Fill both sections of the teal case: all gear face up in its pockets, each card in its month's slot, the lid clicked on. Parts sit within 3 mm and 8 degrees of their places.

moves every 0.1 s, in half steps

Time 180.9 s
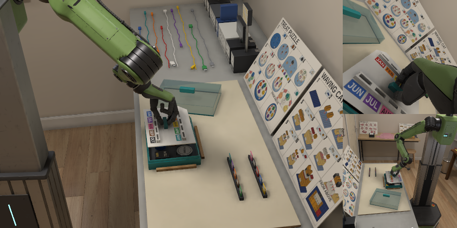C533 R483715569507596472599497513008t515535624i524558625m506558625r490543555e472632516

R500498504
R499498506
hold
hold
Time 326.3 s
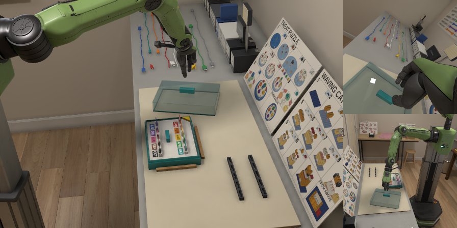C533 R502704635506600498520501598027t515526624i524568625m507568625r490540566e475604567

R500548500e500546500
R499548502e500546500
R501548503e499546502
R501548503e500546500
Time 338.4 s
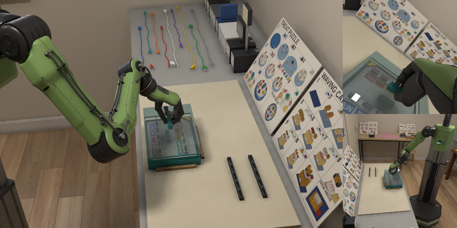C533 R486712567503600495600498509010t514533623i523559625m506559625r490538559e448680495

hold
hold
R500492502
R498488502
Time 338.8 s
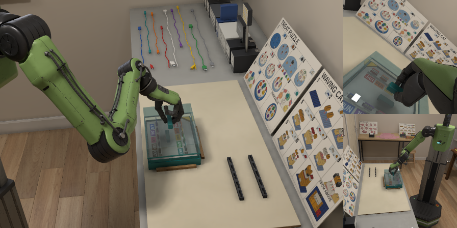C533 R486711568503600495600498509010t514533623i523559625m506559625r490538559e448680495

R498490502
hold
R500496500500500500500
hold
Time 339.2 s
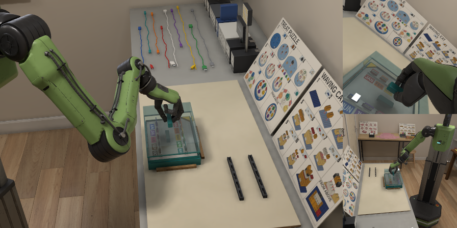C533 R486711568503600495600498509010t514533623i523559625m506559625r490538559e448679496

R500498500
hold
R500500500
R500510500e500510500
R498522500e500524500
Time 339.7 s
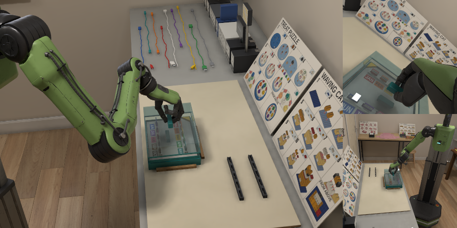C533 R486711568503600495600497509010t514533623i523559625m506559625r490538559e448680496

R498530500e500534502
R498524500e502530502
R500510502e502516502
hold
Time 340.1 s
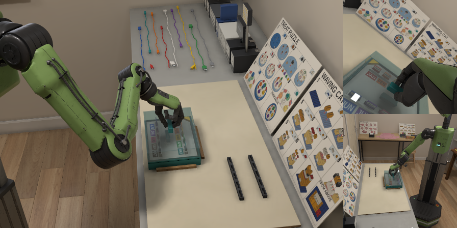C533 R486716568503600495600497509010t514533623i523559625m506559625r490538559e448685496

hold
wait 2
R500504500
R500514500e500514500
R498522500e500524500
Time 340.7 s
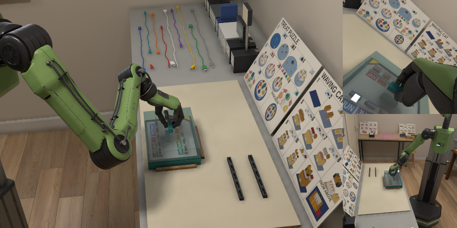C533 R486717568504600495600497509010t513534623i523559625m506559625r490538559e448686496

R500524500e498522500
Re496510497
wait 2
R502516498
R502506498e495492495
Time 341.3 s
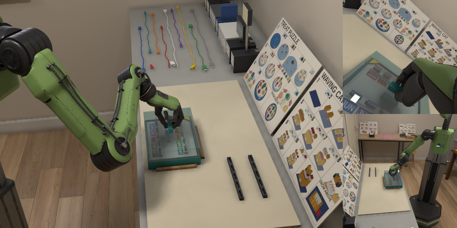C533 R486717568504600495600496509010t513534623i523559625m505559624r490538559e449688496

R502498498m500489495e495482495
R500496500e495482495
Re498494498
hold
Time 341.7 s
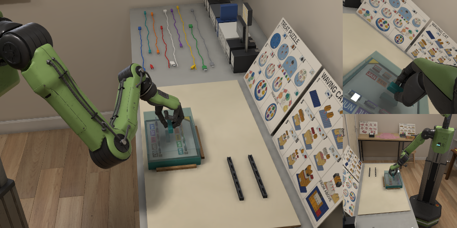C533 R486716567503600494600498509010t513534623i523559625m506559625r490538559e448685496

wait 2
R500496502
R500494502
R500490502e500494502
hold
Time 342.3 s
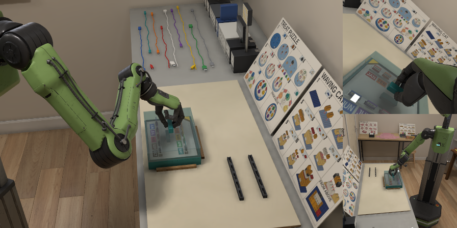C533 R487716568503600494600498509010t514534623i523559625m506560625r490538559e448685496

hold
hold
hold
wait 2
R498498502
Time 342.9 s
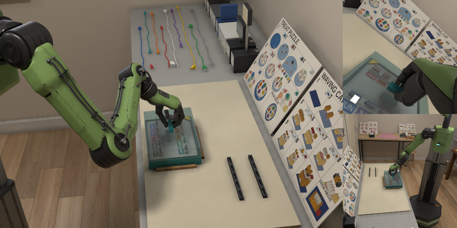C533 R487716567503600495600498509010t514534623i523559625m506560625r490538559e448684496

R498504502e502510502
Re502510502
R498500502
hold
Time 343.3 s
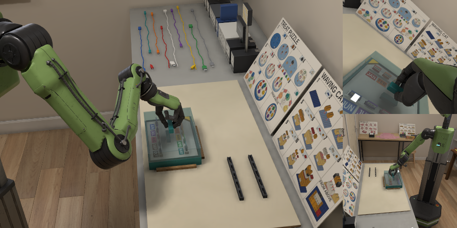C533 R487716567503600495600497509010t513534623i523559625m506560625r490538559e448685496

hold
R498502500t501516494i499492497m500492496
Rt500504499i500498499m500498499
Rt500499500i500501500m500501500
Rt500498500i500502500m500502500
Rt500497500i500503500m500503500
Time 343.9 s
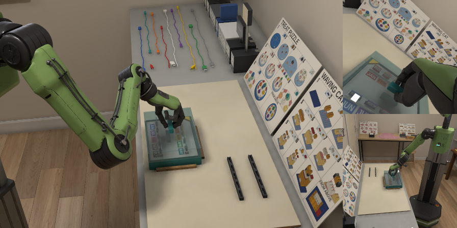C533 R486716567503600495600497509014t513532624i523561625m506562625r490538559e448685496

Rt500495500i500505500m500505500r500500501
Rt501493500i500507500m500507500r500501504
Rt501495501m500505500r500501504
R500500500t501497501r500502504
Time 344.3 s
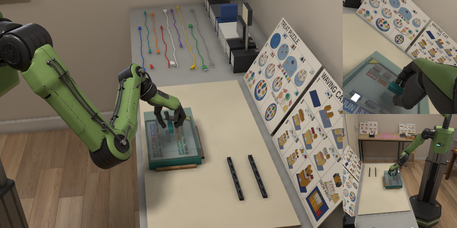C533 R486717568503600495600497509028t514526624i523568625m506569625r490538562e448685496

Rr500502503
Rr500501503
Rt501500500
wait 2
R500498500
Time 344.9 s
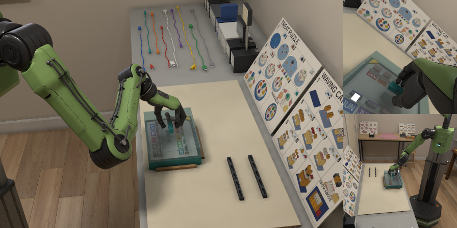C533 R486717568503600495600498509030t515525625i523569625m506569625r490540566e448685496

R500488500e500490500
R500472500e500474500
R500458500e500460500
R498448500e502454502
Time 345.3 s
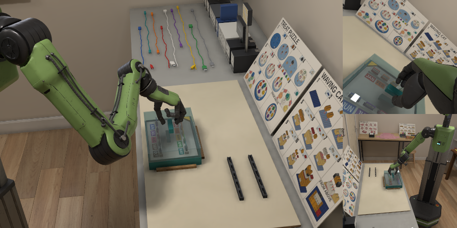C533 R486711568503600495600498509030t515525625i523569625m506569625r490540566e448681496

R500442500e504452503
R500444500e504452503
R500450498e502454500
R500454498e500454500
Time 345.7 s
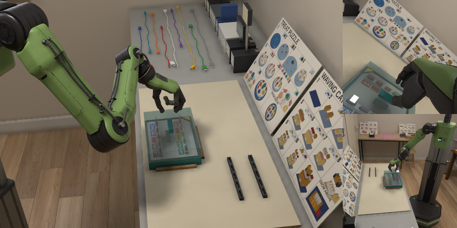C533 R486701568503600494600497509030t515525625i523569625m506569625r490540566e449670496

R500454498e500454500
R500460500e498456498
R500474500e496462497
R500488498
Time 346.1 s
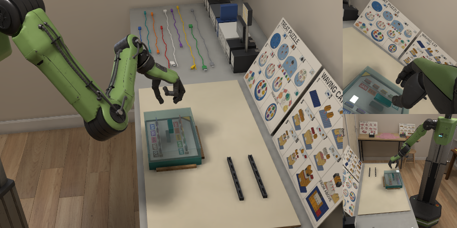C533 R486692568503600495600498509030t515525625i523569625m506569625r490540566e448661496

hold
R500500500
hold
R500498502
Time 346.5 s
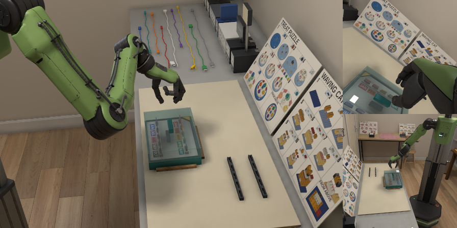C533 R486692567503600495600498509030t515525625i523569625m506569625r490540566e448661496

hold
hold
hold
hold
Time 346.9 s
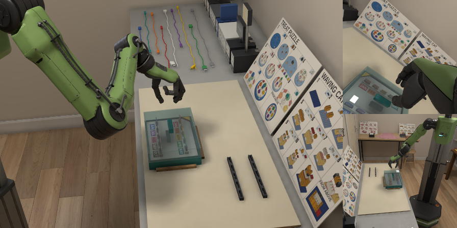C533 R486692568503600495600498509030t515525625i523569625m506569625r490540566e448661496

hold
hold
hold
hold
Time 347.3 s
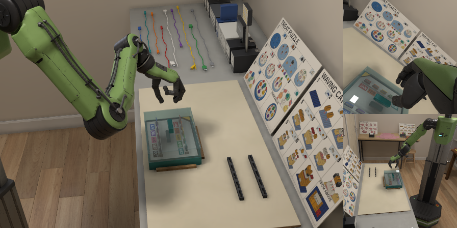C533 R486692568503600495600498509030t515525625i523569625m506569625r490540566e448661496

done
